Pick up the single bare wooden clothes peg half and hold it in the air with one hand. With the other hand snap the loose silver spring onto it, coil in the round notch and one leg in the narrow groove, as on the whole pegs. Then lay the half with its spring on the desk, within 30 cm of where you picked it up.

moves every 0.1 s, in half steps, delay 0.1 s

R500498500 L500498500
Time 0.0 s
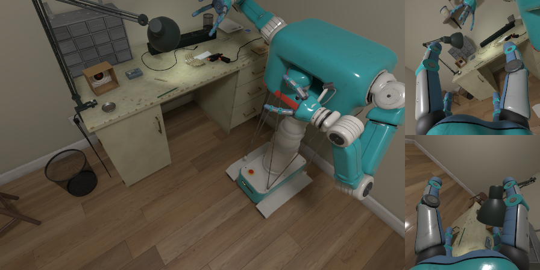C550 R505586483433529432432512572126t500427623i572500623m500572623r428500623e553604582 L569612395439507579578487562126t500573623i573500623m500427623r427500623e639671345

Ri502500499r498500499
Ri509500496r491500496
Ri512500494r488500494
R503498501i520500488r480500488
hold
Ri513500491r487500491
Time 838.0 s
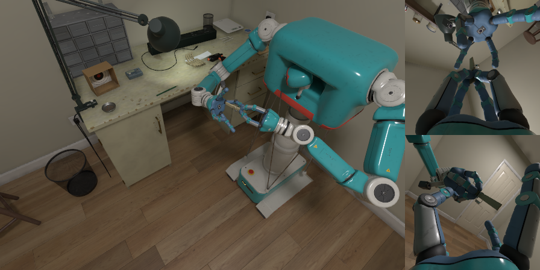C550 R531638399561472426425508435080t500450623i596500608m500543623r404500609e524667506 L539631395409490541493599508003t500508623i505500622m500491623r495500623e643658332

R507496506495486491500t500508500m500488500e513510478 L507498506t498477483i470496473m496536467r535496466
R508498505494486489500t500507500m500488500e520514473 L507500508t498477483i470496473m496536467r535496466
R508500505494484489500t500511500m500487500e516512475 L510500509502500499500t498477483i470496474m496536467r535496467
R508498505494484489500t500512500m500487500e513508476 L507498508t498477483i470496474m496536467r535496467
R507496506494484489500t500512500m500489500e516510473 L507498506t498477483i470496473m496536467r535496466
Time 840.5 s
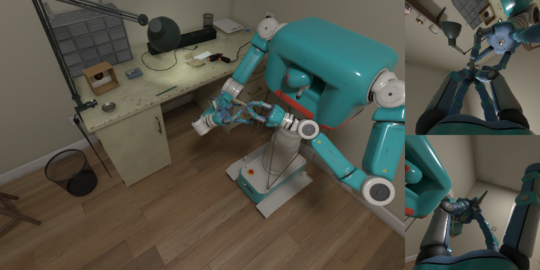C550 R539638406570431482479504402020t500483623i596500608m500517623r408500612e540672477 L546633402410492542497599513003t500508623i505500622m500491623r495500623e646664336

R501498502 Lt498477483i470496473m496536467r535496466
Lt498477483i470496473m496536467r535496466
Lt498477483i470496474m496536467r535496467
Lt498477483i470496474m496536467r535496467
Lt498477483i470496473m496536467r535496466
R503496501500498500500t500504500m500497500 Lt498477483i470496473m496536467r535496466
R503496501499496498500t500503499i499500501m500495498r496500497 Lt498477483i470496473m496536467r535496466
R502494499501492497500t500503500i501500500m500497500r496500496 Lt498477483i470496474m496536467r535496467
R501490497502486499500t500502499i499500501m500496498r497500497 Lt498477483i470496474m496536467r535496467
R500488496500484500500t500505498i496500503m500493497r501500500 Lt498477483i470496473m496536467r535496466
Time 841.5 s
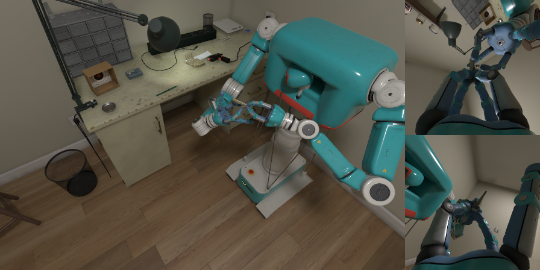C550 R539637406570430486486505401013t500486623i597500608m500513622r405500610e540670475 L546633402410491542497599513003t500508623i505500622m500491623r495500623e646664336

R503490497499486498500t500501500i499500500m500499500r499500499 Lt498477483i470496473m496536467r535496466
R504492499501490497500t500503499i500500499m500496499r501500501 Lt498477483i470496473m496536467r535496466
Rt500498501i504500496m500502501r498500499 Lt498477483i470496474m496536467r535496467
Rt500503499i503500497m500496499r501500501 Lt498477483i470496474m496536467r535496467
Rt500498501i505500496m500504502r499500499 Lt498477483i470496473m496536467r535496466
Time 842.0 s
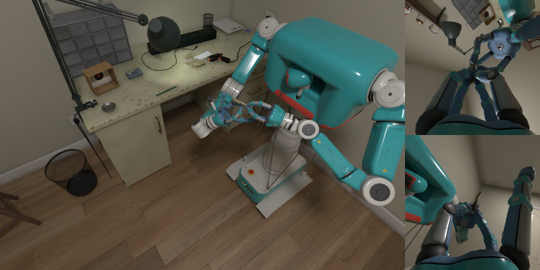C550 R539636405571430491493506400008t500489622i592500613m500510621r405500609e539668472 L546633402410491542497599513003t500508623i505500622m500491623r495500623e646664336

Rt500498501r499500499 Lt498477483i470496473m496536467r535496466
Lt498477483i470496473m496536467r535496466
Lt498477482i470496473m496536467r535496466
Rt500504501m500496501 Lt498477482i470496473m496536467r535496466
R503498501500496500500 Lt498477483i470496473m496536467r535496466
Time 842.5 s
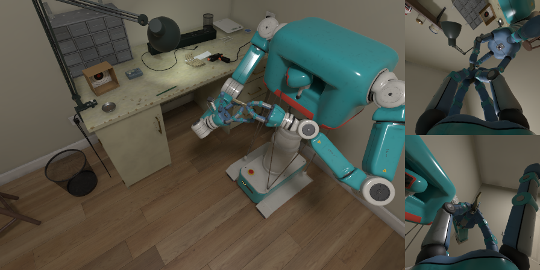C550 R539636405571430491493506400012t500487623i596500609m500513623r404500608e539668472 L546633402410491542497599513003t500508622i505500622m500491623r495500623e646664336

R503500501500494500500t500505500m500495500 Lt498477483i470496473m496536467r535496466
Rt500506500m500494500 Lt498477483i470496473m496536467r535496466
Rt500505500m500494500 Lt498477483i470496473m496536467r535496466
Rt500501499m500497498 Lt498477483i470496473m496536467r535496466
Rt500504496i499500501m500491494r503500502 Lt498477483i470496473m496536467r535496466
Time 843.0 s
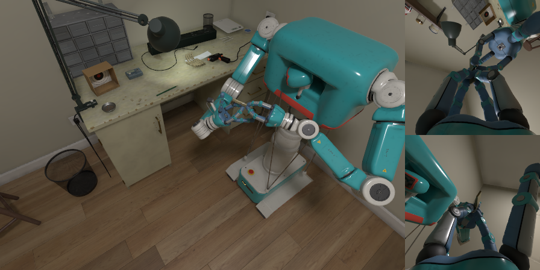C550 R539636405571430493496506400002t500493624i596500609m500508625r404500608e539667471 L546633402410491542497599513003t500508622i505500622m500491623r495500623e646664336

Rt500506495i496500504m500490492r505500504 Lt498477483i470496473m496536467r535496466
Rt500508496i494500505m500490495r505500504 Lt498477483i470496473m496536467r535496466
Ri494500505m500491496r505500504 Lt498477483i470496473m496536467r535496466
Rt500507497i495500504r505500504 Lt498477483i470496473m496536467r535496466
Ri495500504m500490495r505500504 Lt498477483i470496473m496536467r535496466
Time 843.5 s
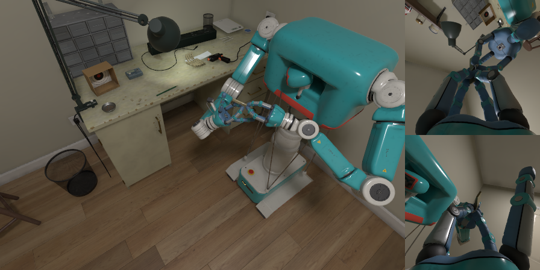C550 R539636405571430493496506400001t500493623i591500613m500508624r409500613e539667471 L546633402410492542497599513003t500508622i505500622m500491623r495500623e646664336

Ri497500502r506500504 Lt498477483i470496473m496536466r535496466
Lt498477483i470496473m496536466r535496466
R503496501r506500503 Lt498477483i470496473m496536466r535496466
R504494499501502502500r505500503 Lt498477483i470496473m496536467r535496466
Lt498477483i470496473m496536467r535496466
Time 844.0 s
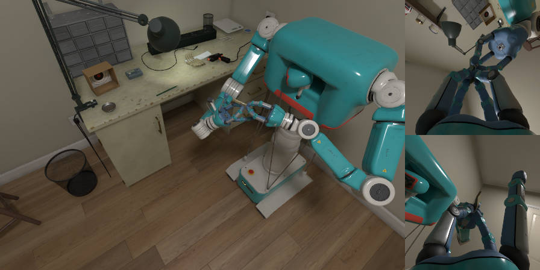C550 R539636405571430492495506400001t500493623i584500618m500507624r418500618e539668471 L546633402410491542497599513003t500508622i505500622m500491623r495500623e646664336

Rr503500502 Lt498477483i470496473m496536466r535496466
Lt498477483i470496473m496536466r535496466
Lt498477483i470496473m496536466r535496466
Lt498477483i470496473m496536466r535496466
Lt498477483i470496473m496536466r535496466
R501498502500502500500t500509495m500486492r499500500 Lt498477483i470496473m496536466r535496466
R501498504500510500500t500516490m500477484r499500499 Lt498477483i470496473m496536466r535496466
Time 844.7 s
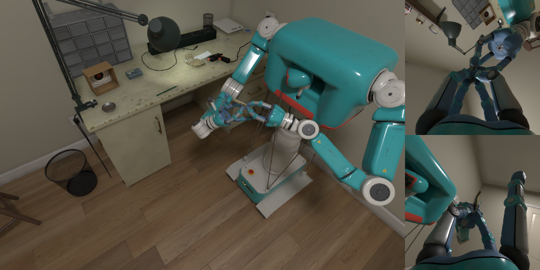C550 R539636405571430492495506400001t500493623i584500618m500507624r420500620e539668471 L546633402410491542497599513003t500508622i505500622m500491623r495500623e646664336

R501498504500522500500t500522484m500469474r501500500 Lt498477483i470496473m496536466r535496466
R502500506500534500500i502500499r501500500e530538534 Lt498477483i470496473m496536466r535496466
R502500506500546500500r503500501 Lt498477483i470496473m496536466r535496466
R503498508499556503500i501500499r503500502 Lt498477483i470496473m496536466r535496466
R503498509500562506500 Lt498477483i470496473m496536466r535496466
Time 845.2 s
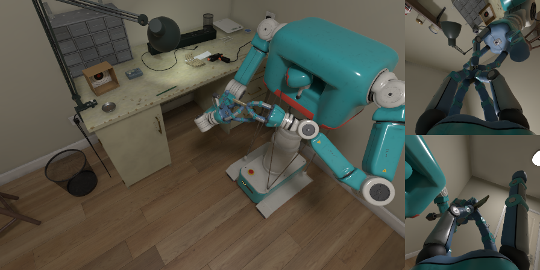C550 R539636405564431467459506409000t500497621i585500618m500504622r422500621e547678482 L546633402410491542497599513003t500508622i505500622m500491623r495500623e646664336

R505496509503566509500t500515489m500476481r502500501 Lt498477483i470496473m496536466r535496466
R509496507504566511500t500513491i497500502m500479484r502500501 Lt498477483i470496473m496536466r535496466
R511494507503566509500t500511493i496500503m500481487 Lt498477483i470496473m496536466r535496466
R510494505505566509500t500507496m500487492r501500500 Lt498477483i470496473m496536466r535496466
R510494505505564507500i499500500 Lt498477483i470496473m496536466r535496466
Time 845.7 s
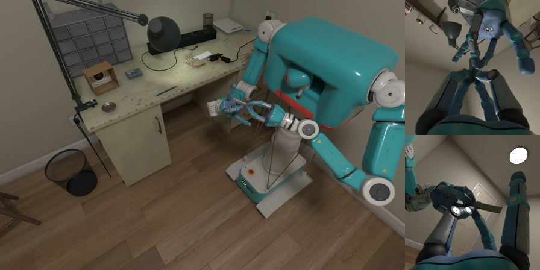C550 R541636406537438431413503451000t500496622i582500619m500504622r425500622e567688497 L546633402410491542497599513003t500508622i505500622m500491623r495500623e646664336

R508494505505558507500i502500498 Lt498477483i470496473m496536466r535496466
R508492504504544505500t500508495m500485491r499500500 Lt498474480i467496468m497539461r537497460
R506494504501530504500i505500497m500486491r497500499 Lt498472477i464497462m497541455r540497454
R503494503501514502500t500509495i506500496m500485490r496500498 Lt498469473i462497456m498543449r541498448
R503494501500504500500t500510494i507500496m500483489r496500498 Lt498470473i462497456m498543449r541498448
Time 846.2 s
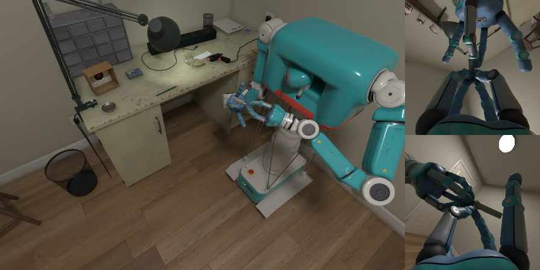C550 R541636407511441420401500486000t500496622i581500620m500504622r424500622e582690501 L546633402410491543496599513003t500508622i505500622m500491623r495500623e646664336

Rt500511493m500482488r496500498 Lt498470473i462497457m498543449r541498448
Rt500512492m500481487 Lt498470473i462497457m497542452r541498448
R501498502500500500500t500513492i501500499m500480486r501500500 L501498502500500500500t498470473i462497457m497542452r541498448
Rt500513491i499500501m500479485r503500501 Lt498470473i462497457m497542451r541498448
Ri497500502 Lt498470473i462497457m498543450r541498448
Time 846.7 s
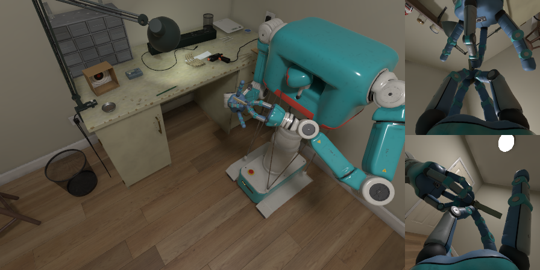C550 R541636407510441420401501487000t500496622i586500616m500504622r421500620e583690501 L546633403410491543496599514003t500508622i505500622m500491623r495500623e646664336

Ri496500502r503500501 L502498499t498470473i462497457m498543450r541498448
Ri498500501r502500501 Lt498470473i462497457m498542451r541498448
R502496499500494500500t500511492i501500500m500481486r500500501 Lt498470473i462497457m497542451r541498448
R499496498499480498500t500502496i506500496m500492493r494500497 Lt498473477i465497464m497540458r539497455
R497498499499460496500t500491500i510500493m500507499r485500491 Lt498476482i469496471m496537465r536496463
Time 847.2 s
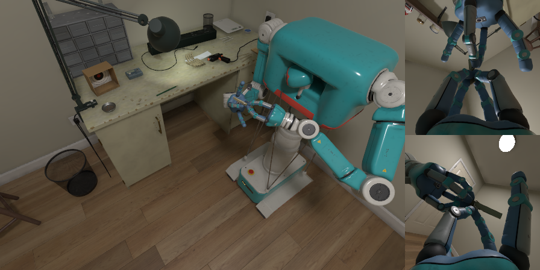C550 R541636407515441421402501480000t500496621i585500617m500504622r422500621e579690501 L547633402410491543496599514003t500508622i505500622m500491623r495500623e646664336

R495498498500440494500t500486501i511500491m500515501r488500492 Lt498476482i469496471m496538463r536497463
R492496496500432494500t500487502i508500494m500514503r489500493 Lt498478484i471496474m496536467r535496466
R495496498500444496500t500492502i504500496r492500494 Lt498478484i471496474m496536467r535496466
R497496499499464498500i503500497 Lt498477484i470496474m496536467r535496466
R501498502500484500500m500501500r496500496 Lt498477484i470496474m496536467r535496466
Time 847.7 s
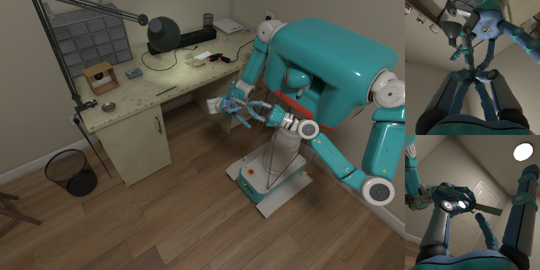C550 R541636406549439438424505435023t500482623i595500610m500518624r407500611e558686495 L546633402410491542496599513003t500508622i506500622m500491623r495500623e646664336

R501498502500496500500t500501500 Lt498477484i470496474m496536467r535496466
Lt498477483i470496474m496536467r535496466
R500498500500500500500r499500500 Lt498477483i470496474m496536467r535496466
Rt500501500m500499500 Lt498477483i470496474m496536467r535496466
Lt498477483i470496474m496536467r535496466
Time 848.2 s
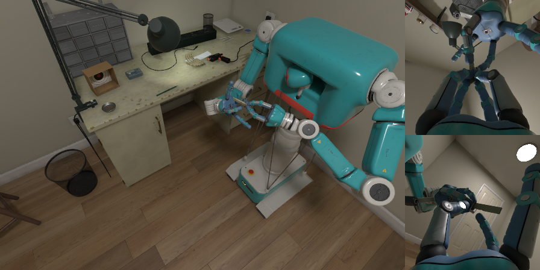C550 R541636407551439439425505434021t500483623i596500608m500517623r403500608e558685495 L546633402410491543496599513003t500508623i506500622m500491623r495500623e646664336

R502496499500496500500 Lt498477483i470496474m496536467r535496466
R501498497500486500500t500504498i498500502m500493497r501500501 Lt498477483i470496474m496536467r535496466
R500498496503472501500t500501500i500500501m500498500r500500499 Lt498477483i470496474m496536467r535496466
R499500492503458501500t500504498i498500502m500494497r501500501 Lt498477483i470496474m496536467r535496466
R498500490503448501500t500504498i495500504m500494497r504500503 Lt498477483i470496474m496536467r535496466
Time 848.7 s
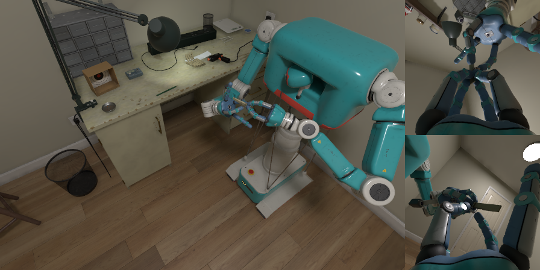C550 R541636406562440449440505420015t500485622i596500609m500513622r405500610e550682490 L546633402410491543496599513003t500508623i506500622m500491623r495500623e646664336

R498498490502448499500t500499500i500500499m500501500r498500498 Lt498477483i470496474m496536467r535496466
R498496494501452497500t500501500i502500498m500498500r499500499 Lt498477483i470496474m496536467r535496466
R500496496501454497500t500502499i501500499m500497499r503500502 Lt498477483i470496474m496536467r535496466
R500498496501458497500t500503499i499500501r505500504 Lt498477483i470496474m496536467r535496466
R500496496501466497500t500498502i503500497m500504502r498500498 Lt498477483i470496474m496536467r535496466
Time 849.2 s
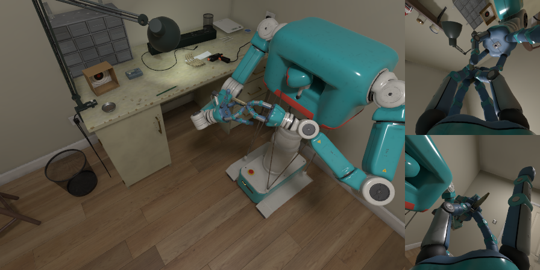C550 R540636404577439482482507402007t500489621i590500614m500509620r408500612e539670475 L546633402410491543496599513003t500508623i506500622m500491623r495500623e646664336

R501496497502476499500m500506503 Lt498477483i470496474m496536467r535496466
R501494497500486500500i504500497 Lt498477483i470496474m496536467r535496466
R502494499500494500500 Lt498477483i470496474m496536467r535496466
Lt498477483i470496474m496536467r535496466
Ri503500497 Lt498477483i470496474m496536467r535496466
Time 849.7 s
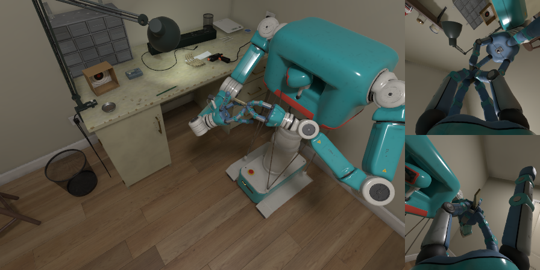C550 R541635404579439491495508400016t500485623i593500611m500514623r404500609e537666470 L546633402410491543496599514003t500508623i506500622m500491623r495500623e646664336

R500498500500500500500i503500497 Lt498477483i470496474m496536467r535496466
Ri503500497 Lt498477483i470496474m496536467r535496466
Ri502500498 Lt498477483i470496474m496536467r535496466
Lt498477483i470496474m496536467r535496466
Lt498477483i471496474m496536467r535496466
Rt500502500i504500496m500499500 Lt498477483i471496474m496536467r535496466
R501496502500498500500t500504498i504500497m500496498r501500501 Lt498477483i471496474m496536467r535496466
Rt500501500i505500496m500499500r499500500 Lt498477483i470496474m496536467r535496466
R501496502501494502500i503500497 Lt498477483i470496474m496536467r535496466
